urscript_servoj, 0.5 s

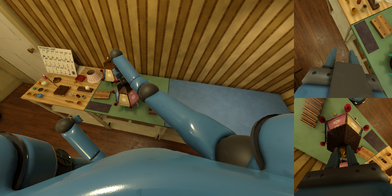R joints -33 63 38 0 -101 -2, 633 144 307, 0 0 -100, -58 82 0, 25. L joints 43 -10 128 0 -85 -4, 367 484 201, 40 37 -84, 64 -77 -4, 41. Torso joints 732. Base. Camera 100 -4 884, 54 -3 -84, -6 -100 0
servoj([-0.5768, 1.1040, 0.6576, 0.0001, -1.7592, -0.0374]) # right
rq_move(187) # right
servoj([0.7545, -0.1784, 2.2330, 0.0042, -1.4762, -0.0725]) # left
rq_move(143) # left
set_torso([0.732])
set_base([0.000, 0.000, 0.0000])

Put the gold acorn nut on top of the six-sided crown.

servoj([-0.5762, 1.1085, 0.6476, 0.0011, -1.7558, 0.3613]) # right
rq_move(203) # right
set_base([0.000, 0.000, -0.0002])
